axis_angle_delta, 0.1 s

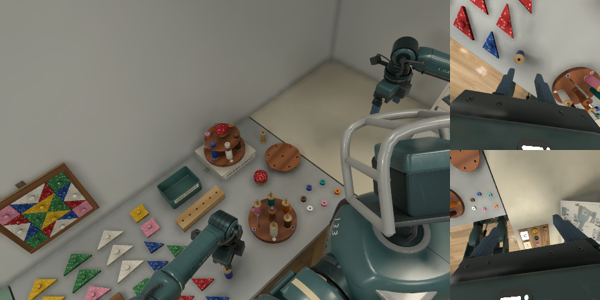R 302 -419 305, 0 0 -100, 0 -100 0, 110. L 332 215 118, 0 1 -100, 48 -88 0, 43. Base. Camera -31 387 1089, 55 -33 -77, -63 -77 -12

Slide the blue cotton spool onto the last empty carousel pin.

right position: 0.0 0.0 0.0
left position: 0.1 2.1 -2.8; rotation: 0.23 0.06 0.97 0.9
base: 0.0 0.0 0.0
